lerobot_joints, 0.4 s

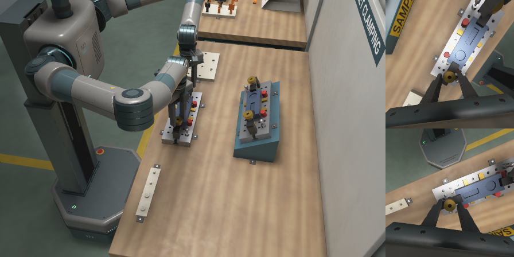R joints 104 31 -108 121 -85 75 118, 496 -107 952, -1 0 -100, 51 86 -1, 47. L joints 101 32 -104 121 -86 78 -143, 496 109 952, 0 0 -100, -78 -63 0, 47. Torso joints 700. Base. Camera 720 -1077 1936, -11 68 -72, 98 17 1
{"right_j1.pos": 103.8, "right_j2.pos": 30.6, "right_j3.pos": -107.6, "right_j4.pos": 120.5, "right_j5.pos": -84.6, "right_j6.pos": 75.2, "right_j7.pos": 117.7, "right_grip.pos": 37, "left_j1.pos": 100.9, "left_j2.pos": 31.7, "left_j3.pos": -104.1, "left_j4.pos": 121.1, "left_j5.pos": -86.4, "left_j6.pos": 78.1, "left_j7.pos": -143.3, "left_grip.pos": 37, "t1.pos": 699.5, "forward.pos": 0.0, "left.pos": 0.0, "turn_left.pos": 0.0}

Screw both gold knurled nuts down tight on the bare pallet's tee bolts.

{"right_j1.pos": 102.3, "right_j2.pos": 30.8, "right_j3.pos": -105.5, "right_j4.pos": 120.8, "right_j5.pos": -85.6, "right_j6.pos": 77.2, "right_j7.pos": 58.7, "right_grip.pos": 37, "left_j1.pos": 102.1, "left_j2.pos": 31.4, "left_j3.pos": -105.4, "left_j4.pos": 121.1, "left_j5.pos": -85.9, "left_j6.pos": 77.0, "left_j7.pos": -83.6, "left_grip.pos": 37, "t1.pos": 699.2, "forward.pos": -0.1, "left.pos": 0.1, "turn_left.pos": 0.0}
